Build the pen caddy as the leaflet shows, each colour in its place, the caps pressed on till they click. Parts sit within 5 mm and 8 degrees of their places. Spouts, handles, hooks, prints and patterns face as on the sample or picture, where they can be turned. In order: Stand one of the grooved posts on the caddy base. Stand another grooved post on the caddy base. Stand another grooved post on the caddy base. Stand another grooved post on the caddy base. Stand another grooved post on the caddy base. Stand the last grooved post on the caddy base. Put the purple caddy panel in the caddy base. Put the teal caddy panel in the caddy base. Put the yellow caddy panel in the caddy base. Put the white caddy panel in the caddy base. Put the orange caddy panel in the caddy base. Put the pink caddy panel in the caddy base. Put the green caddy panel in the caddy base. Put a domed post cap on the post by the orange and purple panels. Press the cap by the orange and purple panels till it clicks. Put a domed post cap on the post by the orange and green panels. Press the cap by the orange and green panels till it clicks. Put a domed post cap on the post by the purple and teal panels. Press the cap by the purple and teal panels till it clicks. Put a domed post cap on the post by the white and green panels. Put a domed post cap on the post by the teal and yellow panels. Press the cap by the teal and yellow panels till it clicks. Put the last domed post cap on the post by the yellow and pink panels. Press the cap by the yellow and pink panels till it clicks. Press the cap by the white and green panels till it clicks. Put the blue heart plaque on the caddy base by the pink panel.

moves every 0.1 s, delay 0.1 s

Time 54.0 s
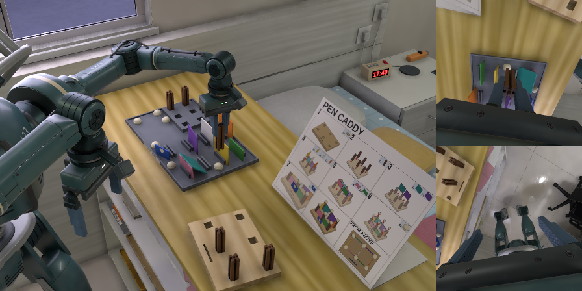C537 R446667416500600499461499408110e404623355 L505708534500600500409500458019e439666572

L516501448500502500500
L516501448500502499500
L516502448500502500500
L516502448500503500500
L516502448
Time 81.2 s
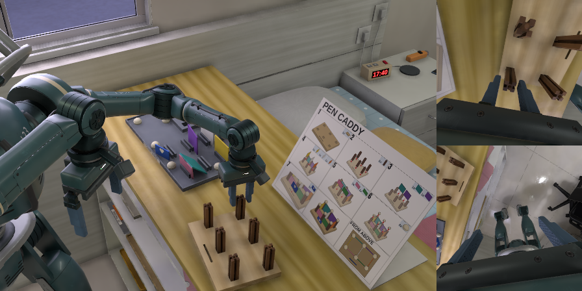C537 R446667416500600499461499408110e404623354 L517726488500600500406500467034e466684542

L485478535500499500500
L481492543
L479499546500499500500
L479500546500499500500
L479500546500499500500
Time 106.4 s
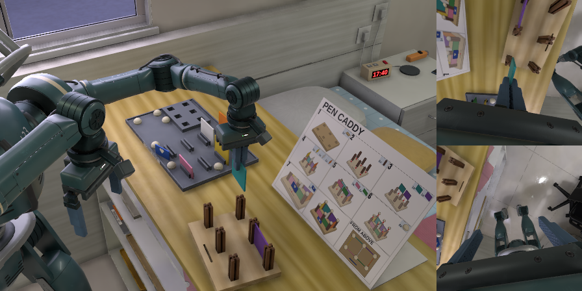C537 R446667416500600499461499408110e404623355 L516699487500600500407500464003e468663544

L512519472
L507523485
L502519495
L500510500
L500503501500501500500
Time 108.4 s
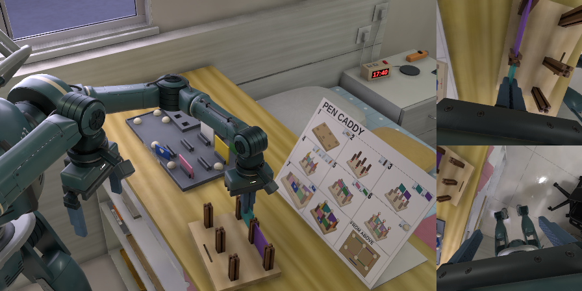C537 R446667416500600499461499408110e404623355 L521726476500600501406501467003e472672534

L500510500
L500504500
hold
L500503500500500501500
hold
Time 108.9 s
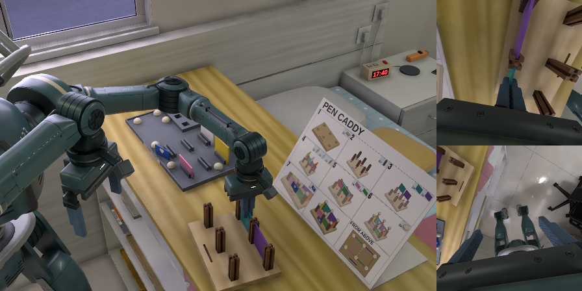C537 R446667416500600499461499408110e404623355 L521729477501600500406501467003e472674534

hold
L500502500
L500501500500500500513
L500500500
hold
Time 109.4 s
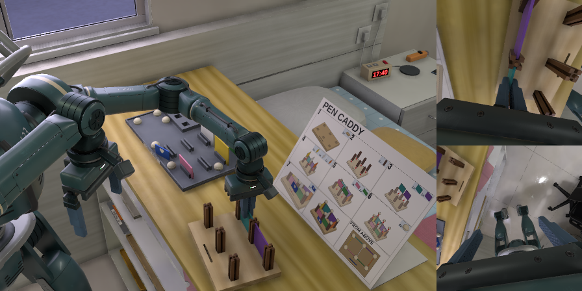C537 R446667416500600499461499408110e404623355 L521729477500600500406500467010e472674534

hold
L500497500
L500487500
L499476504
L496472518500499500500
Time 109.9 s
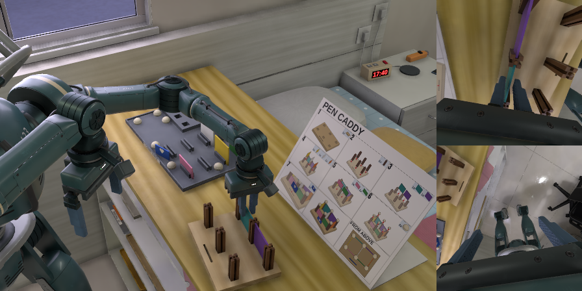C537 R446667416500600499461499408110e404623355 L521725477500600500406500467016e472673534

L493474532500497500504
L491484543500496500500
L490495548500496501500
L489501550500496501500e475496535
L489501550500496500500e474493533
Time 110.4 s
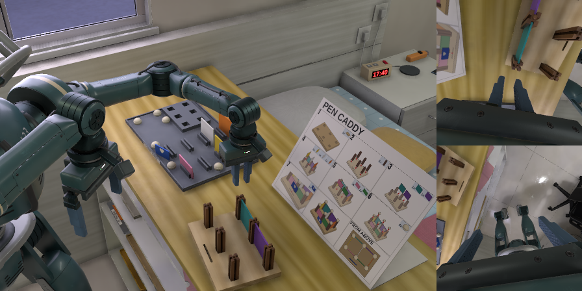C537 R446667416500600499461499408110e404623355 L517717497500600500408500461020e465670548

L489500550500496500500
L489500550501496500500
L489501550501496500500
L489501550500496500500
L490500549500496500500
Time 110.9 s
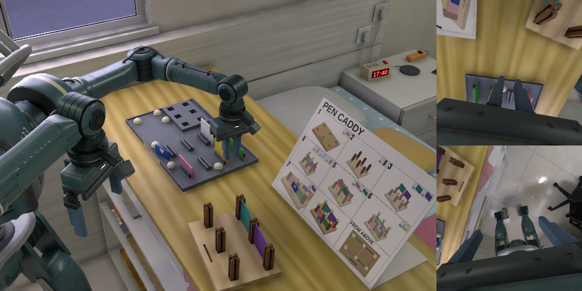C537 R446667416500600499461499408110e404623354 L511717525500600500411500454020e450667564

L490500550500496501500
L490501549500496501500
L490504546501496500500
L493511531
L496516515500499500500
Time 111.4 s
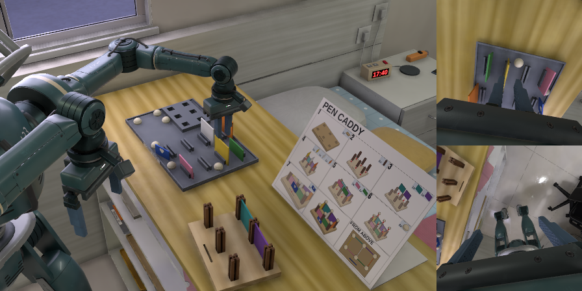C537 R446667416500600499461499408110e404623354 L507718550500600500415500448020e436665574

L499511505
L500504501
hold
hold
L501510499
L501520500500501500500
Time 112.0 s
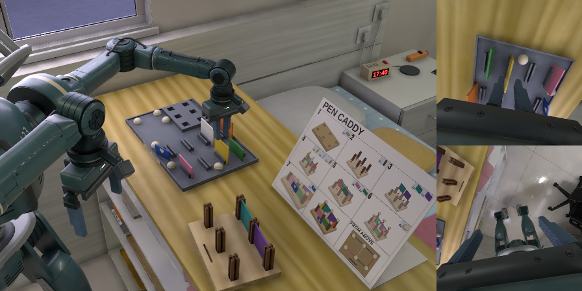C537 R446667416500600499461499408110e404623354 L506722553500600500415500448020e434665575

L500523500
L500519500
L500512500
hold
hold
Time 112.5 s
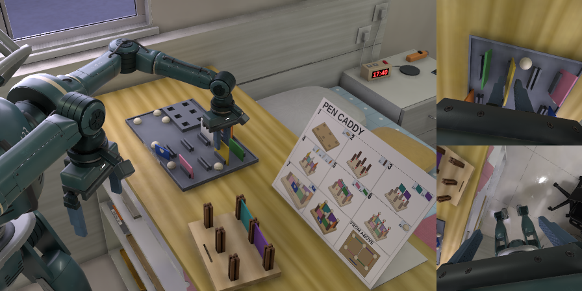C537 R446667416500600499461499408110e404623355 L506732553500600500414500448020e435666574

L500499500500500499480
hold
hold
hold
L500499500
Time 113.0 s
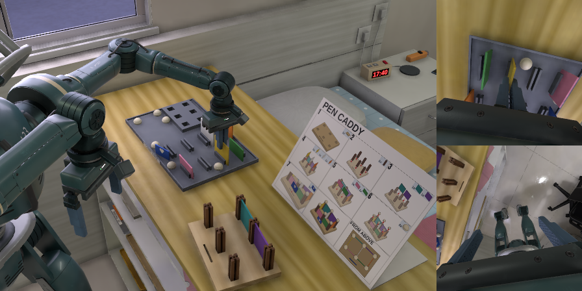C537 R446667416500600499461499408110e404623355 L506732553501600500414501448004e435666574

L500491500
L500481499500499500500
L500475492500496500500
L501474484500492500500
L501481476501487501500
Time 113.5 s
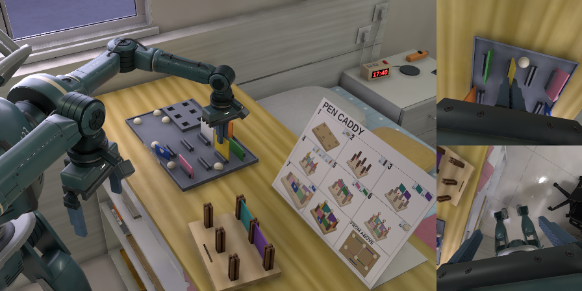C537 R446667416500600499461499408110e404623355 L506725551501600500416501446003e435665574

L501487470500483501500
L501490468500481500500
L500491467500481500500
L500491467500481500500
L501490467499481500500
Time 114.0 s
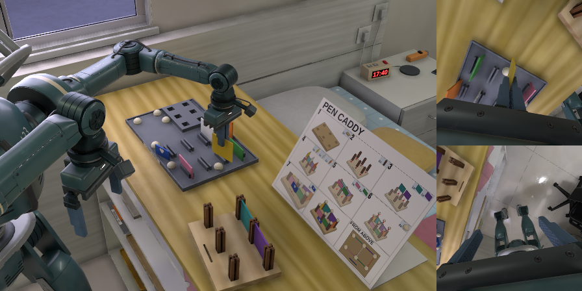C537 R446667416500600499461499408110e404623355 L506717536500600501436501423003e440666571

L501490467499481500500e516499490
L501491466500481500500e517498489
L501491466500481500500e518499488
L501491467500481500500
L501491467500481500500
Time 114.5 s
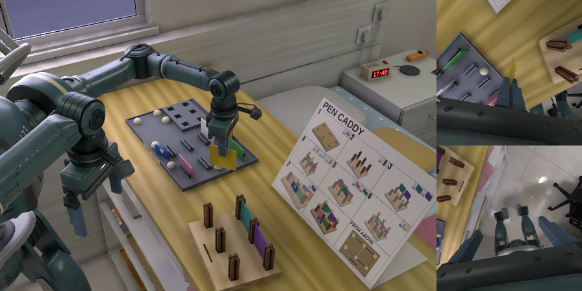C537 R446668416500600499461499408110e404622354 L506712517500600500467500406003e449666565

L501491467499481500500
L500490467499481500500
L501490467500481500500
L501491467500481500500
L501492467500481500500
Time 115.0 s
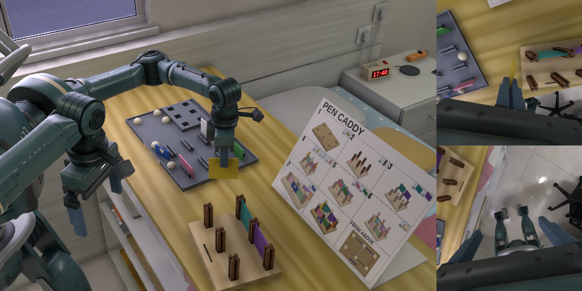C537 R446667416500600499461499408110e404622355 L506707499500600500502500400003e459666556

L501493469500481500500
L501496472499482500500e513496483
L500505481499489499500
L500512491500496499500
L500510497500499500500
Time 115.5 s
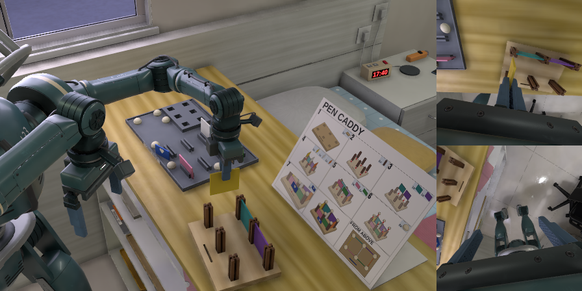C537 R446667416500600499461499408110e404623355 L507705484500600500533500405003e466665546

hold
hold
hold
L500505501
L501509502500500501500
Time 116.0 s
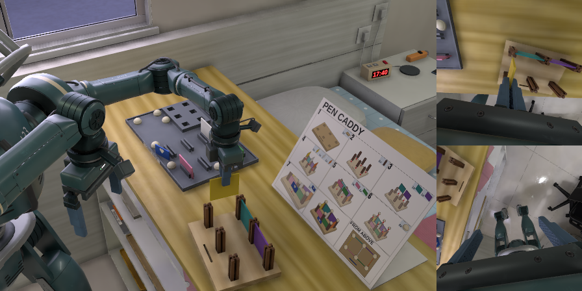C537 R446667416500600499461499408110e404623354 L507707483500600500533500406003e467666545

L501509501
L501506500
L500506500
L500507500
L500513500
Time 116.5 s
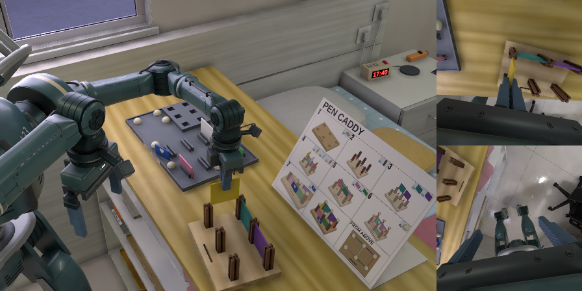C537 R446667416500600499461499408110e404623354 L507712484500600500534500406003e466668546

L500519500
L500525500
L500527501
L499526500
L500522500
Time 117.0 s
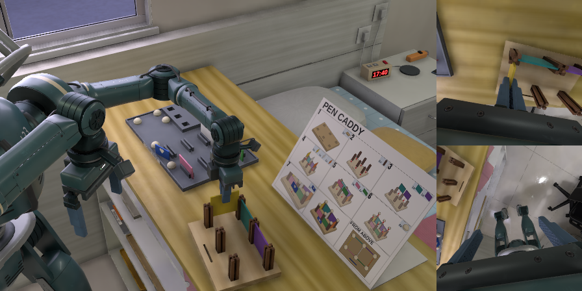C537 R446667416500600499461499408110e404623354 L507723484499600500534500406003e466672546

L500516500
L500510500
L500505500
hold
hold
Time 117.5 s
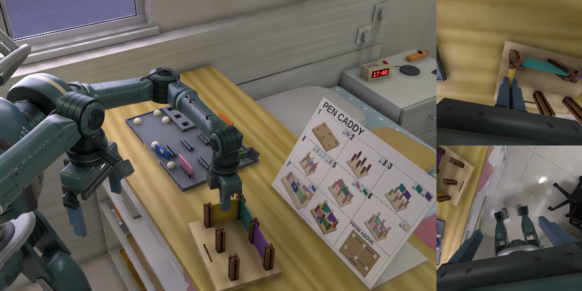C537 R446667416500600499461499408110e404622354 L507729484500600500534500406003e466674546

hold
L500502500
L500501500500500500513
hold
L500500500
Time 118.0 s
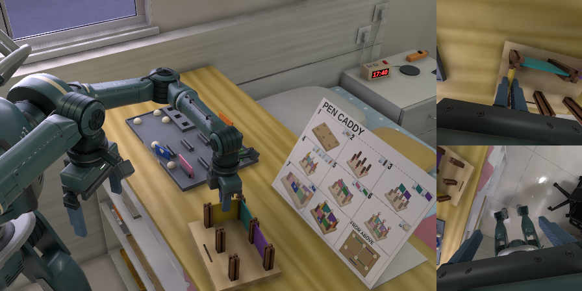C537 R446667416500600499461499408110e404623354 L507730484500600500534500406011e466674546

hold
L500497500
L500486501
L499475504500501500500
L498471514500505500500
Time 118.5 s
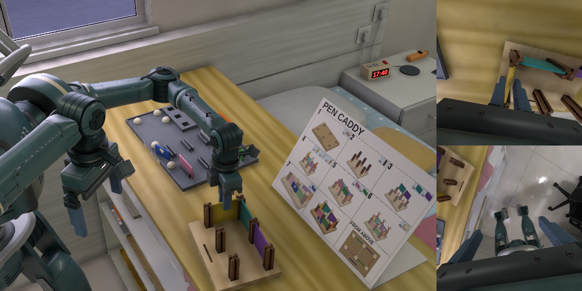C537 R446667416500600499461499408110e404623354 L507726484500600500533500406016e465674546

L497476524500510501504e488487518
L495486533500514501500
L494494540500517500500
L494499543500518500500
L493500543500518500500
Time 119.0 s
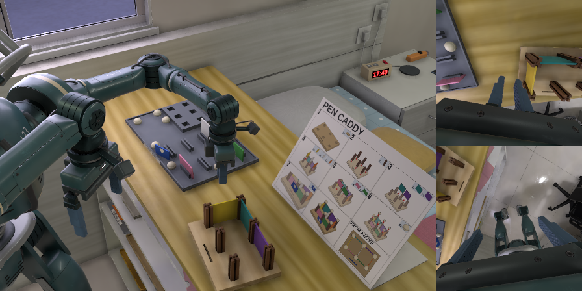C537 R446667416500600499461499408110e404622354 L505717500500600500510500401020e458668556

L493501542501518500500
L494500543501519500500
L494500543500519500500
L494500543500518500500
L494500543500518500500
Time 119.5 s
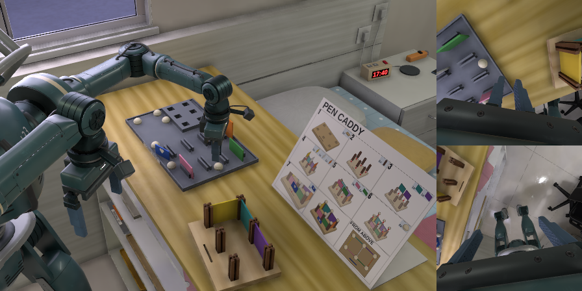C537 R446667416500600499461499408110e404622354 L502717524500600500476500403020e444666569

L494500543501518500500
L493500543501518500500
L493500543500518500500
L494500543500518500500
L494500544500519500500
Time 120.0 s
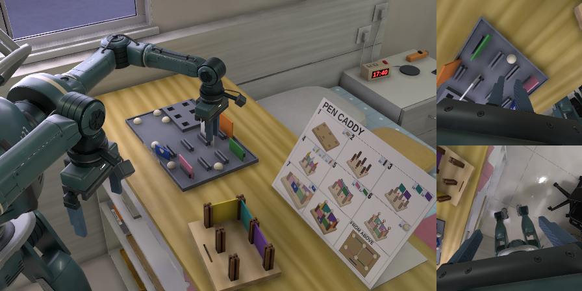C537 R446667416500600499461499408110e404622354 L499717548500600500445500416020e430663576

L494500543501519500500e483499506
L493500543501518500500e485501505
L494501542500518500500
L494503539500517500500
L496510527501512500500
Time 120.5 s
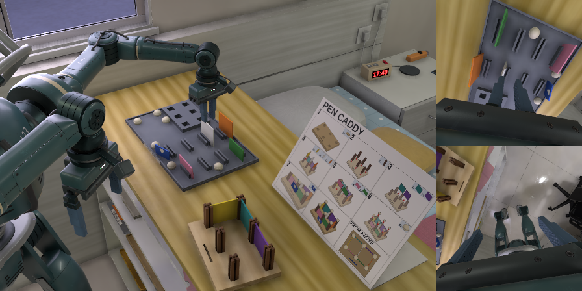C537 R446667416500600499461499408110e404623354 L496717571501600500420500440020e421662579

L498515514501506500500
L499512505
L500504501
hold
hold
L501510500499501501500
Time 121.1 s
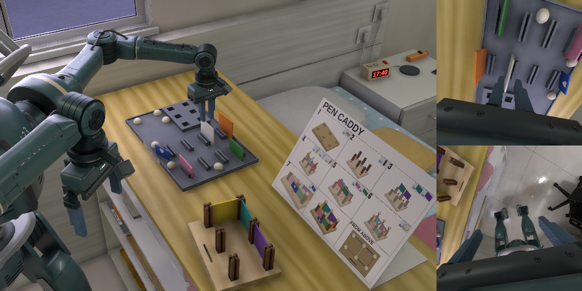C537 R446667416500600499461499408110e404623354 L495722577501600501415501447020e420662580

L502521500499502501500
L502524500
L500521499
L500512499
L500504500
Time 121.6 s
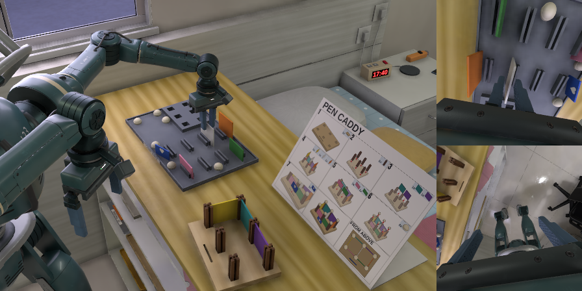C537 R446667416500600499461499408110e404623354 L495731577500600500415500448020e422662579

hold
L500499500500500500480
L500499500
hold
hold
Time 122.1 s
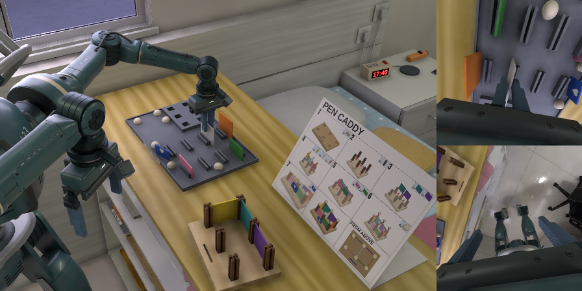C537 R446667416500600499461499408110e404623354 L495732577500600500415500448007e422662579

L500499500
L500491500
L501482498
L502475490500496500500
L504473478500492500500
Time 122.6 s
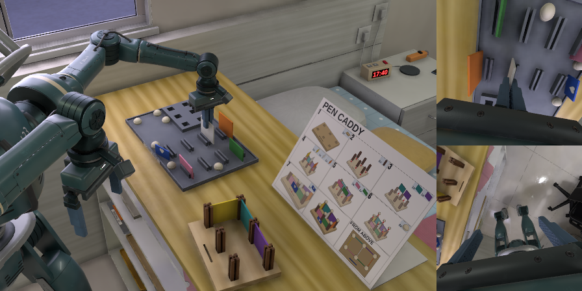C537 R446667416500600499461499408110e404623354 L496728576500600500415500448003e422662579

L507478464500488500500
L509486453500484500500
L510489449500483500500
L510489448500482500500
L509489448499482500500
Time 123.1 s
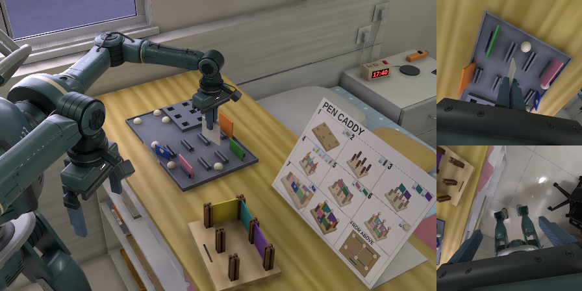C537 R446667416500600499461499408110e404623355 L499718556500600500429500429003e427663578

L509489449499482500500
L510489448500482500500
L510489448500482500500
L509489449500482500500e532502481
L509489449500482500500e533500478
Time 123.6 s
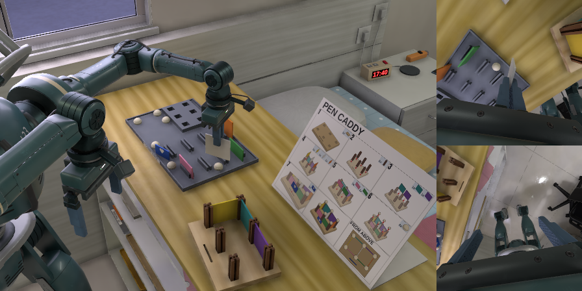C537 R446667416500600499461499408110e404623355 L503711528500600500457500410003e442666570

L510489448500482500500e534500474
L510490448499482500500e532500472
L510489448499482500500
L509489449500482500500
L509489449500482499500
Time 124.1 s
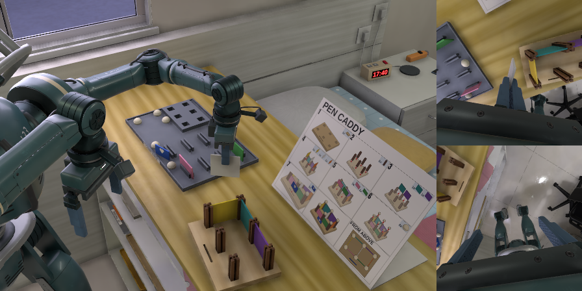C537 R446667416500600499461499408110e404622354 L508705500500600500489500401003e460666555

L510489449500482499500
L510489448500481500500
L509491450500482500500
L508502458499485499500
L506514468499489499500e509502476
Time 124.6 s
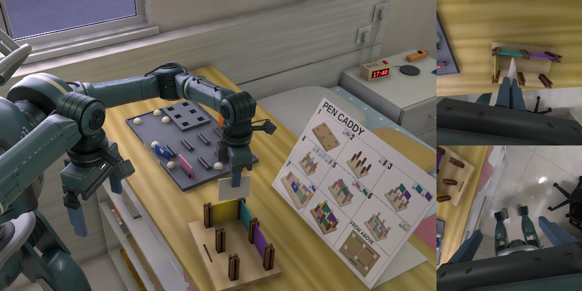C537 R446667416500600499461499408110e404622354 L513700471500600501523501403003e473664532

L503520482500494500500e504505487
L501518493500498500500e501507496
L500511499e500503501
Le499501502
hold
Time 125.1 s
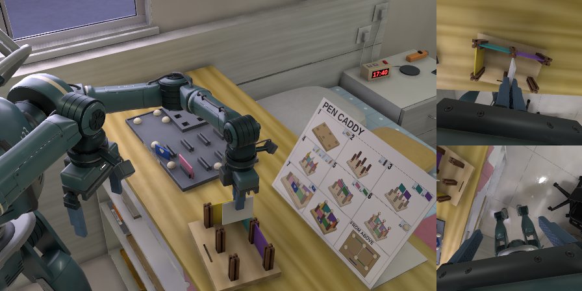C537 R446667416500600499461499408110e404623355 L514707462500600500534500406003e476666525

L500500500
L500502500
L501505500
L501508501
L500509501
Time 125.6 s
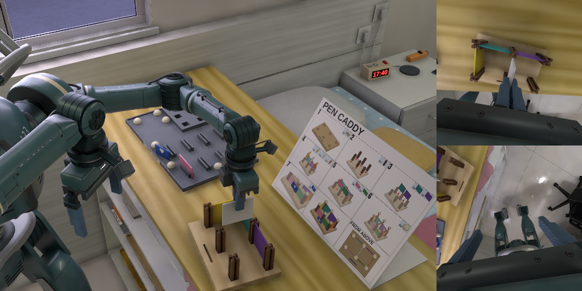C537 R446667416500600499461499408110e404622354 L514708462500600500534500406003e476667525

L500507500
L500505500
L500506500
L500513500
L500520500
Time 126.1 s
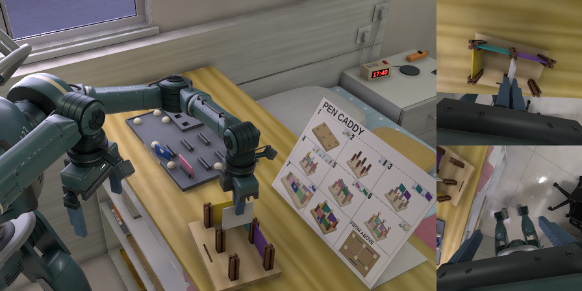C537 R446667416500600499461499408110e404622354 L514712462500600500533500406003e475669526

L500525500
L500527500
L500526500
L500522500
L500516500
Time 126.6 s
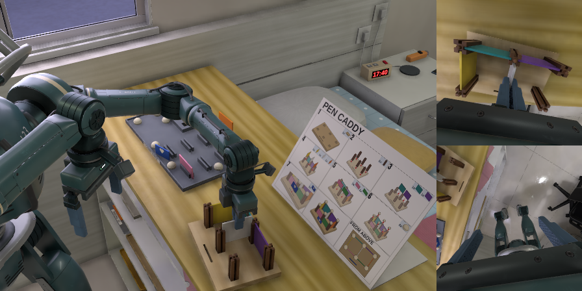C537 R446667416500600499461499408110e404622354 L514725462500600500533500406003e475674526

L500510500
L500505500
hold
hold
L500502500
L500501500500499500513
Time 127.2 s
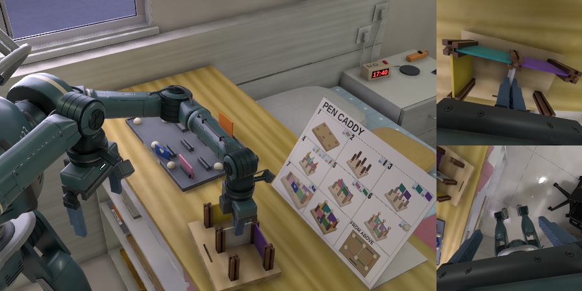C537 R446667416500600499461499408110e404622354 L514729462500600500533500406003e474676526

Le500495502
hold
hold
L500497500
L500487501
